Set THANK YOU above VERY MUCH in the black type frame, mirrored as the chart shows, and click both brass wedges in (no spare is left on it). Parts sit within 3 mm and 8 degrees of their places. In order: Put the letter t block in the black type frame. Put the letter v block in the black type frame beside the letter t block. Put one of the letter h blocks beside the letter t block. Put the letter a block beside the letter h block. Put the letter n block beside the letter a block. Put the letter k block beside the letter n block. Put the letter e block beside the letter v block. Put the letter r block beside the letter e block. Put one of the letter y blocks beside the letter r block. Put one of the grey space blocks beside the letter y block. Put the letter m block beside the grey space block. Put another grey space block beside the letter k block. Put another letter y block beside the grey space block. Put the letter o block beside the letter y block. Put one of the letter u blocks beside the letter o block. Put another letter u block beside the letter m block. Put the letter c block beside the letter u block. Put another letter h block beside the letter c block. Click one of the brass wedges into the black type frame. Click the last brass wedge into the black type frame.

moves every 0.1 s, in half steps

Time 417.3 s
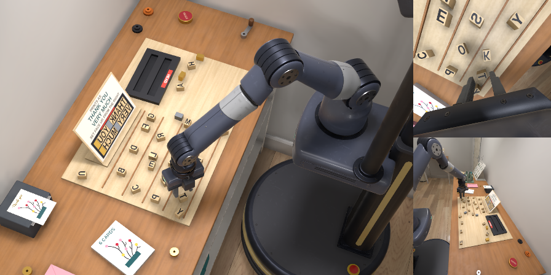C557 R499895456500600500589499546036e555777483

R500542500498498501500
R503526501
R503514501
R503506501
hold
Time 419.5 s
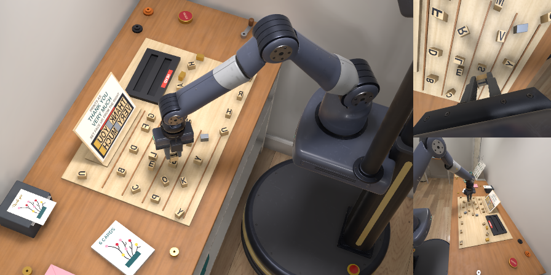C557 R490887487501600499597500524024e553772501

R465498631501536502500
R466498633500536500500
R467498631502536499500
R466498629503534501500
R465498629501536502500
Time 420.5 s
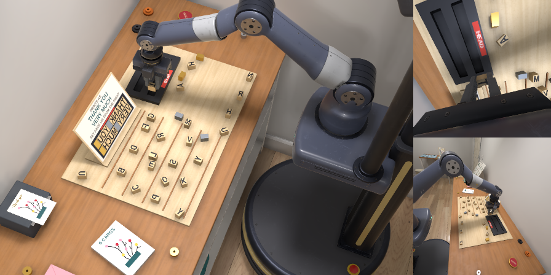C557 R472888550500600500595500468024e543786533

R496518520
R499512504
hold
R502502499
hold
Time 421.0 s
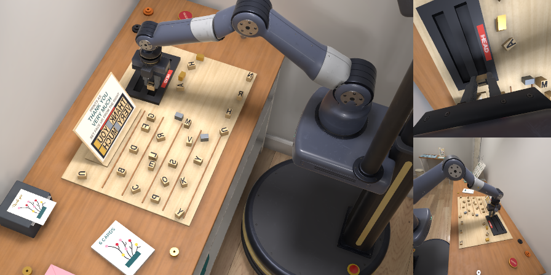C557 R471892553500600500595500468024e542789535

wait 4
R504498499
hold
hold
hold
R502508499501500508500
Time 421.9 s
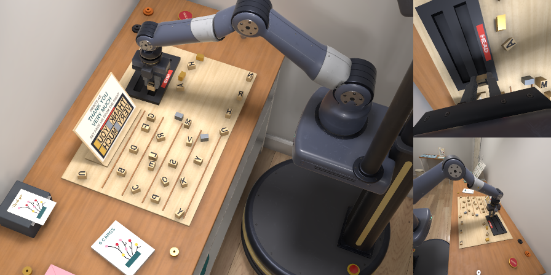C557 R471892553499600500595501468024e542789535

R501518497503500516500
R502522499505500515500
R502520499503500510500
R504516499501500502500
R504510499499500496500
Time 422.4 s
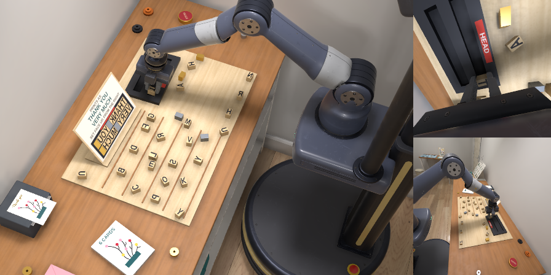C557 R472897552491600503594509468024e543787534

R501508497496500487500
R499510496494500483500
R501510496496500489500
R501504497
hold
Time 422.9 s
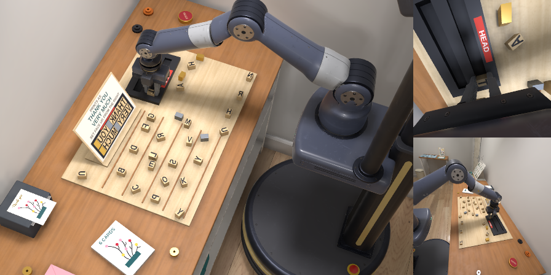C557 R471900552500600500595500468024e540793535

hold
R502500499500500500510
R502500499500500500509
hold
hold
R501492502
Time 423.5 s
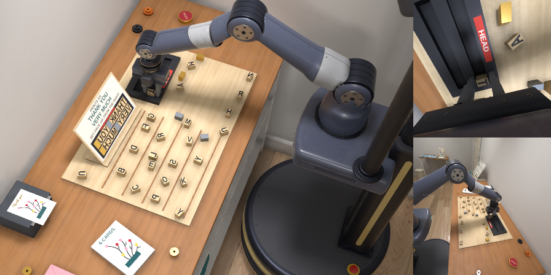C557 R471900551500600500595500468033e540793535

R501478502
R505464496500492500500
R510454491500474500500
R513456483500452500503
R518466477500430500500
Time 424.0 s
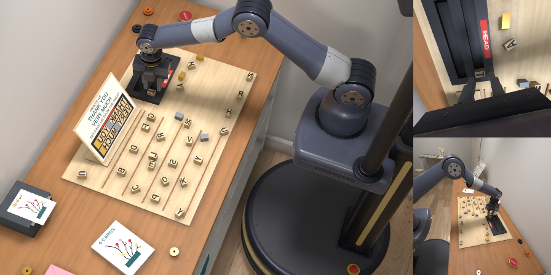C557 R472892550500600500598500482033e543787533

R519480475500418500500
R519488475500412500500
R519492475500412500500
R519492475500412500500
R519494475500412500500
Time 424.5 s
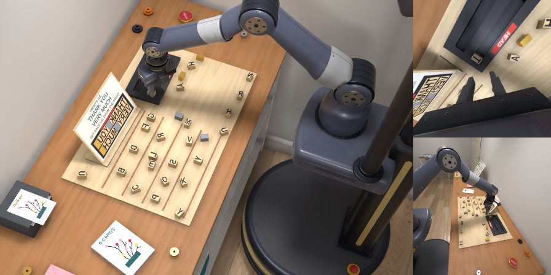C557 R477888543500600500582500557036e546780529

R519496475500412500500
R518496473500412500500
R520498472500410500500
R521498474500412500500
R519498475500412500500
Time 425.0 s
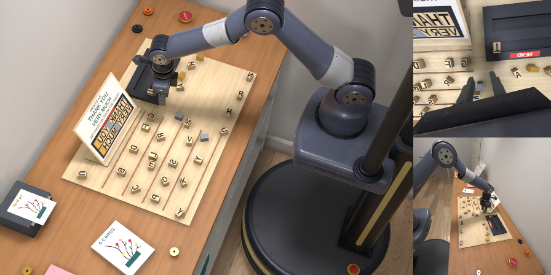C557 R482887535500600500503500600036e549776525

R519498475500412500500
R519498475500412500500
R518498473500412500500
R520498472500412500500
R521498474500410500500
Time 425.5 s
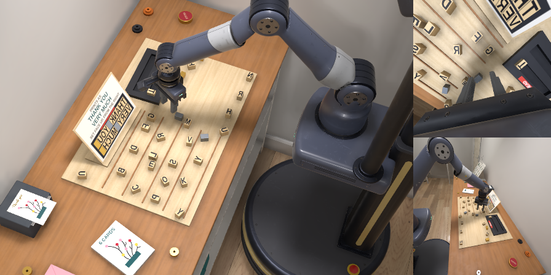C557 R487887528500600500427500569036e551773521

R519498475501412502500
R519500475500414500500
R519498475500412500500
R519498475500412500500
R519498475500412500500
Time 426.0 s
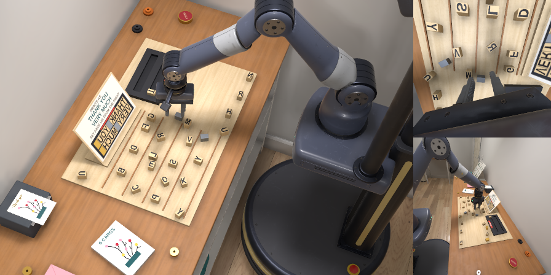C557 R492887520500600500400500492036e554770518

R519498475500412500500
R519498475500412500500
R519498475500412500500
R521500474500412500500
R522500472500414500500
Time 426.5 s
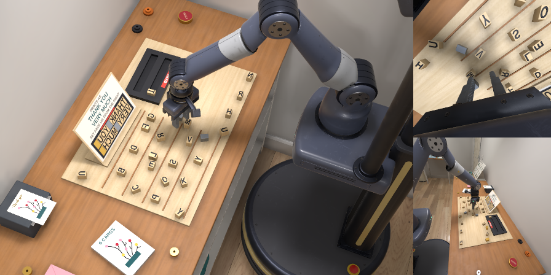C557 R496887513500600500439500420036e556768514

R523500467500420500500
R523502467499440503500
R524506469498466501500
R518508477500484500500
R509510489
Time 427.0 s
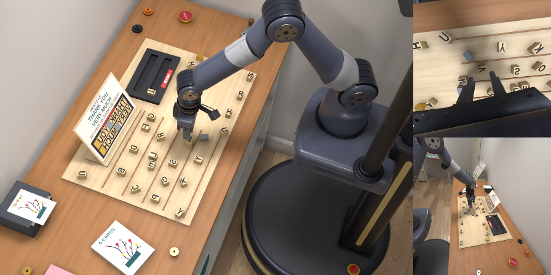C557 R502889505500600500483500402036e558766510

R504508499
hold
hold
hold
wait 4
R502514499500498500500
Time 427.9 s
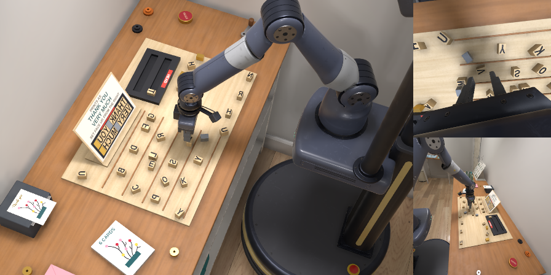C557 R502890505500600500483500401036e557766509

R502528499
R503540501500498500500
R503542501
R503532501
R501518502
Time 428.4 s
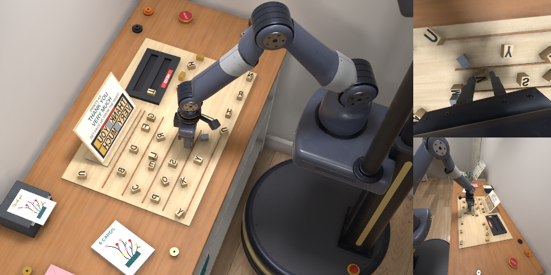C557 R502900504500600500484500401036e552772509

R501506502
hold
hold
R503498501500500500479
hold
hold
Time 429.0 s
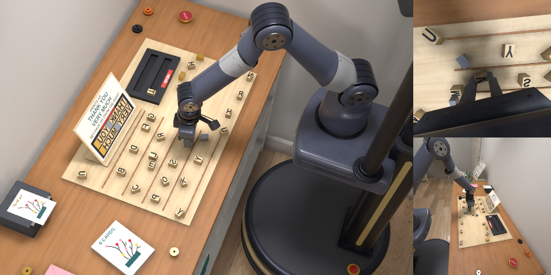C557 R502900505500600500484500401025e552772509

hold
hold
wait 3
R503486501
R503470501
R500452506500502500500
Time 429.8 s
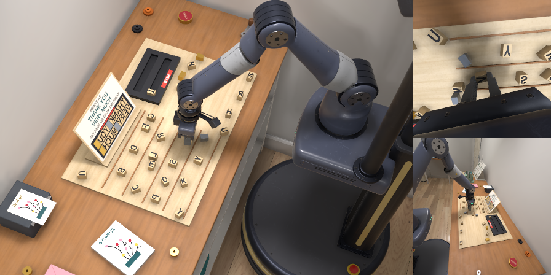C557 R502896505500600500484500401024e553771509

R495444518500508500500
R488452542500524500500
R481468563500542500500
R471482585500564500500
R467492597500578500500
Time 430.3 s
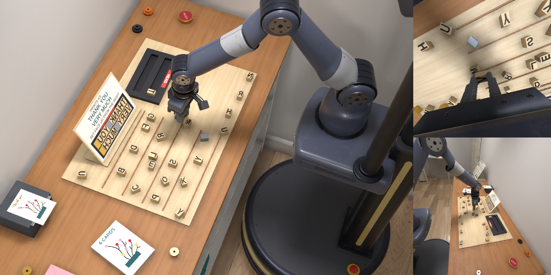C557 R497887518500600500454500411024e556767517

R462498601500586500500
R455498599500586500500
R444498594500586500500
R434498587500588500500
R422500572502588499500
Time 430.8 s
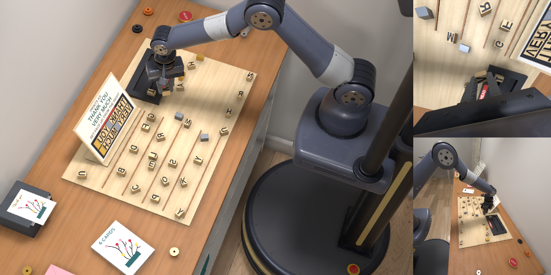C557 R483887544501600499403500474024e549777530

R414500558503584501500
R418500544501570502500
R426502533501552502500
R444512522501530502500
R465520514501512502500
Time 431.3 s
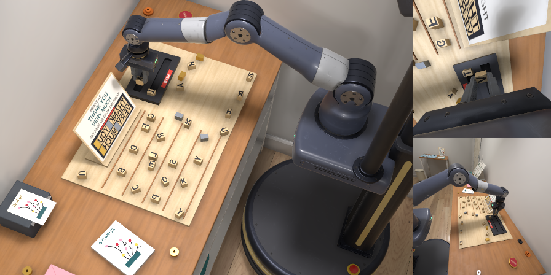C557 R461889556500600500405500532024e538797536

R484518508
R494512502
R500504500
hold
hold
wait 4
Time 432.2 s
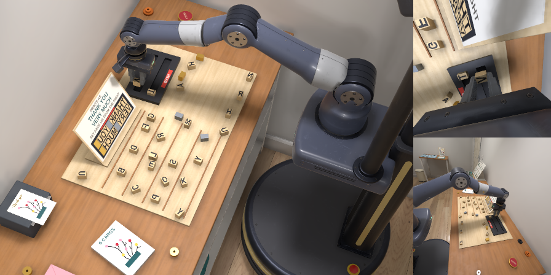C557 R460892556500600500405500532024e536802536

R500508500503500510500
R500518500506500517500
R502520499505500515500
R502520499502500508500
R504514499
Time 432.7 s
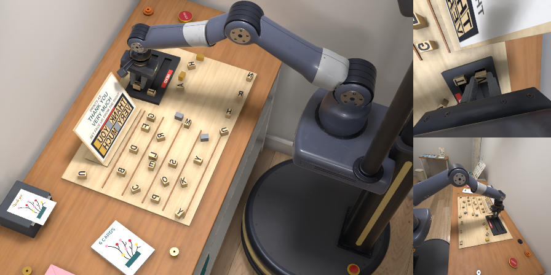C557 R459896556490599503406490532024e538798536

R506508498499500496500
R501506497496500489500
R497510497494500483500
R499510496496500487500
R501506497
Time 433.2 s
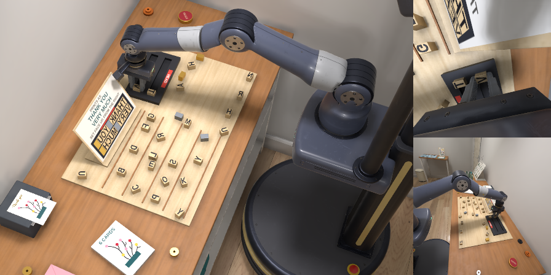C557 R459899555500600500405500532024e535806536

hold
hold
hold
R503498501500500500510
R503498501500500500509
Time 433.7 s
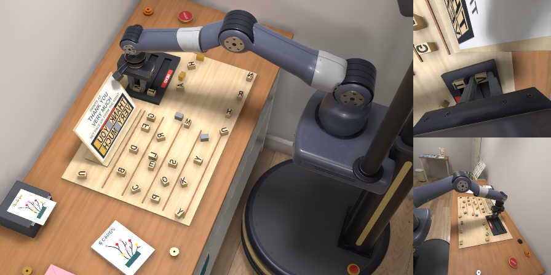C557 R459900555500600500405500532032e535807536

hold
hold
R500492500
R502482499
R507466502500498500500
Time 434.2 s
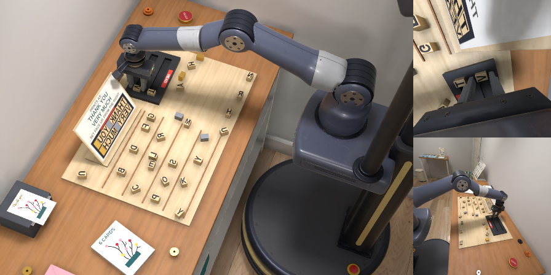C557 R459897555500600500405500532033e535806536

R515450508500496500500
R534448520500488500503
R559460533498476501500
R583474547498464501500
R598488556500458500500
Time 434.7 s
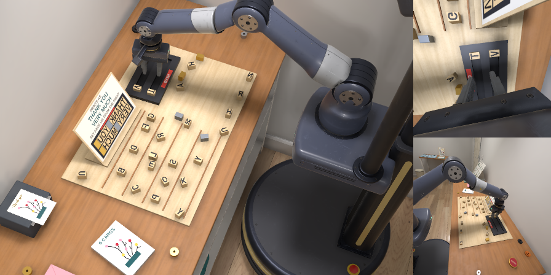C557 R474887564500600500401500510036e543789539

R606496560502454499500
R608498559500454500500
R597498552500460500500
R580500545500470500500
R562504534501480497500
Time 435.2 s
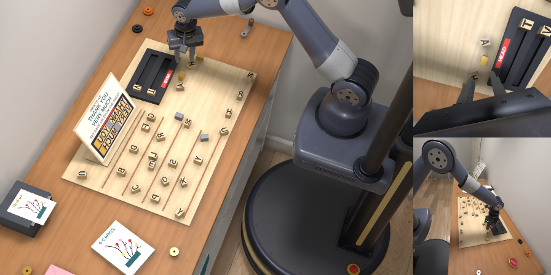C557 R497887577499600499403499477036e557775547

R546506525501490497500
R528508514
R513510506500500500500
R503508503
hold
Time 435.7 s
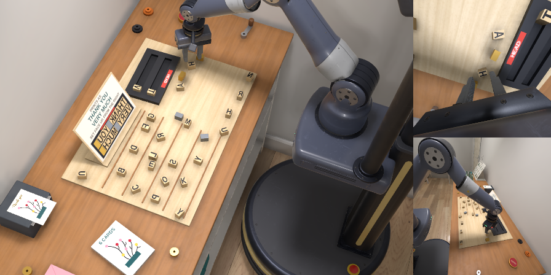C557 R504890581500600500404500472036e559774549

hold
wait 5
R501512504
R499526509
R499540509
R498544507
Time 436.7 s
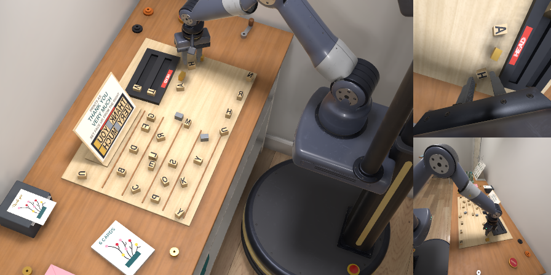C557 R503897582501600500404500472036e557778551

R501534502
R502518499
R502506499
hold
hold
R502498499501500502479
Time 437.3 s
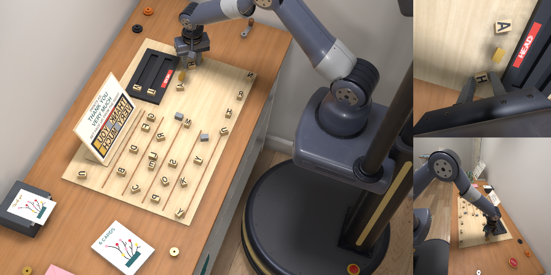C557 R503901583500600500404500472036e555781553

hold
hold
hold
hold
hold
R502484499
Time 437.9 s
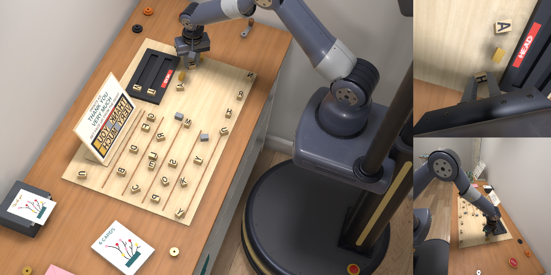C557 R503900583500600500404500472024e555781553

R500468500500502500500
R496452495500504500500
R487446485500508500500
R466452467499522498500
R443468449499536498500
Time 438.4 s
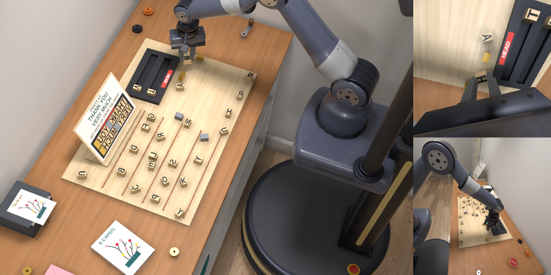C557 R497888578500600500401500485024e557776548

R420482429500548500500
R411494420498556501500
R416500424498552501500
R431504438501542502500
R451510453501528502500
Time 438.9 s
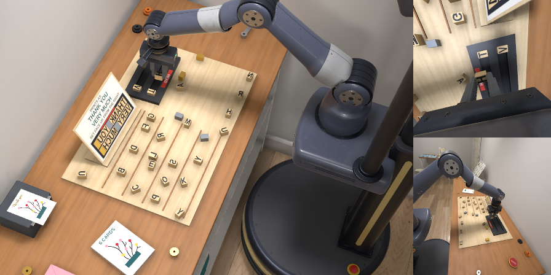C557 R476888559500600500404500529024e546784538

R469518470498514501500
R486518488498504501500
R497514497
hold
R503500501
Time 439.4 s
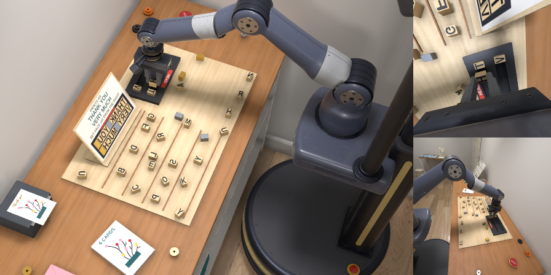C557 R473892556500600500405500532024e543789536

hold
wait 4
R502508499503500510500
R502518499508500518500
R502522499508500516500
R502522499503500510500
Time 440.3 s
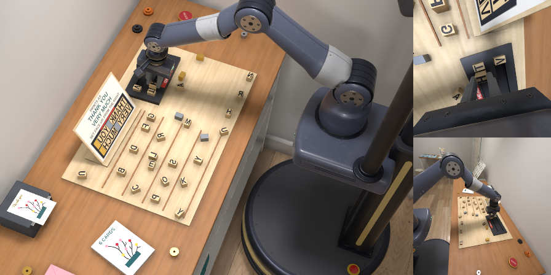C557 R473895556491600504406490532024e544786536

R504518501501500502500
R506508500498500494500
R503506497496500487500
R501510496494500483500
R501512496496500489500
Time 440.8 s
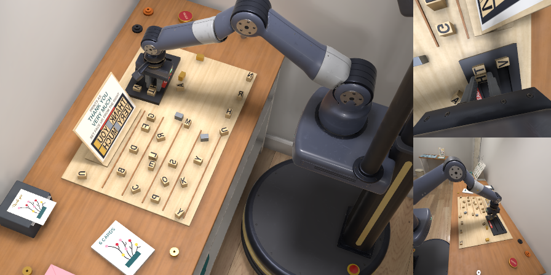C557 R473899555498600501405498532024e541791536

R501508497
hold
hold
hold
R502500499500500500510
R502500499500500500509
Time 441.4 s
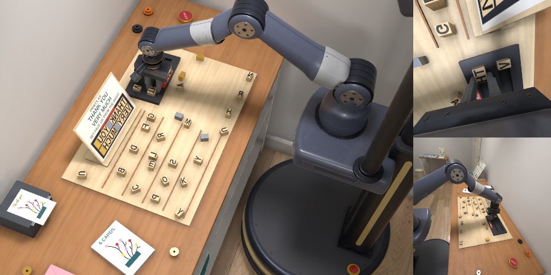C557 R472900555500600501405499532025e541793536

hold
hold
R502494499
R503482501
R507464502498494501500
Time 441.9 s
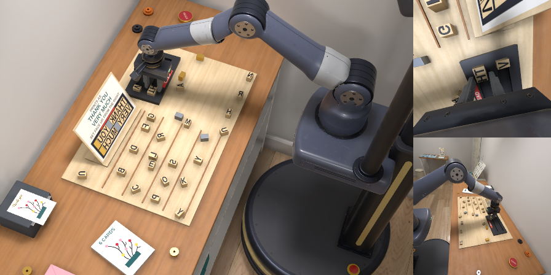C557 R472897555500600501405500531033e541792536

R515446501498484501500
R532448502500472500503
R558460504500458500500
R574476507500452500500
R574490507500454500500
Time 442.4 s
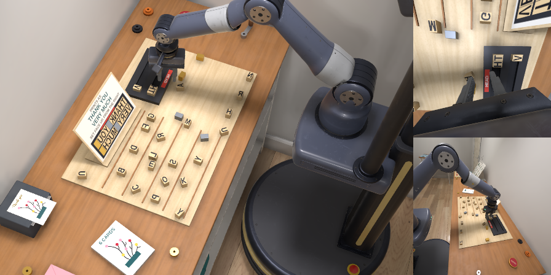C557 R486887556499600500400499498036e550778536

R565502506499466498500
R549508503499482498500
R532510502500492500500
R515508501
R504506501
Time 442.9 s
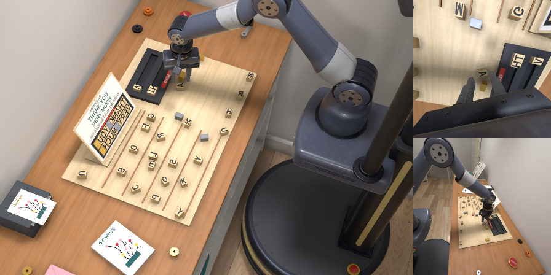C557 R495889557499600500401499485036e555773537

hold
hold
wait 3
R503514501
R503528501500502500500
R503538501
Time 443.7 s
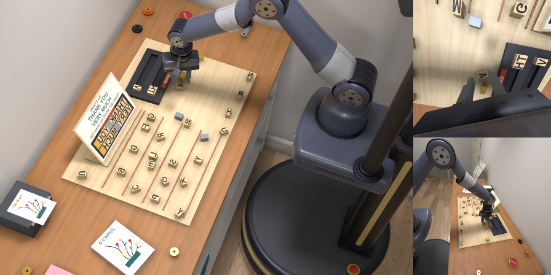C557 R495893557500600500401500485036e553775538

R500540500500502500500
R500532500
R502518499
R503506501
hold
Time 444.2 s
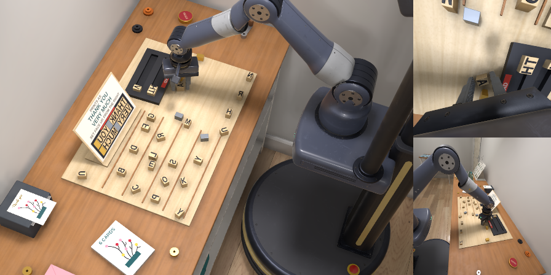C557 R495900557500600500401500486036e550779539

hold
R502498499500500500479
hold
hold
hold
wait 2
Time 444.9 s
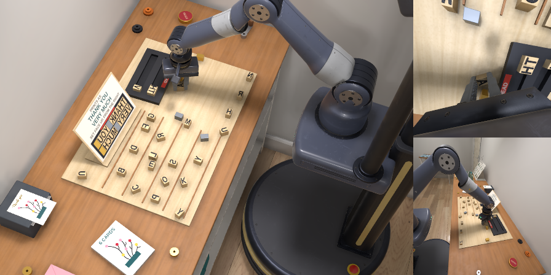C557 R494900557500600500401500486024e550779539

R502484499
R502470499500502500500
R502460499500514500500
R500456500500530500500
R496462501500556500500
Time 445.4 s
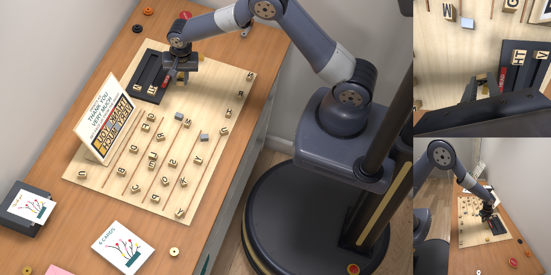C557 R494892557500600500400500503024e553775537

R492474502500578500500
R490484503500586500500
R488488502500588500500
R486490502500590500500
R486492502500590500500
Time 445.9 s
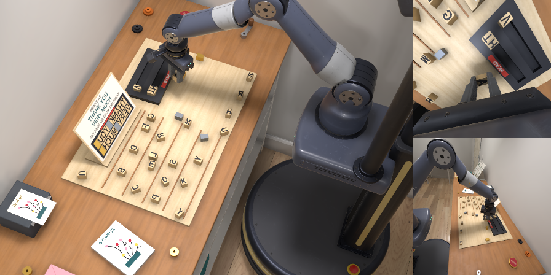C557 R490888558500600500435500576024e553775537

R486492502498590501500
R486494502498590501500
R484494503500590500500
R484496501500590500500
R484496501501590502500
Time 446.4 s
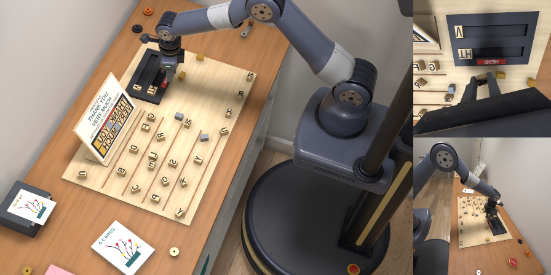C557 R486887558500600500515500599024e551777537

R484498503501590502500
R484498503500588500500
R484498503498588501500
R486500502498588501500
R486500502500590500500
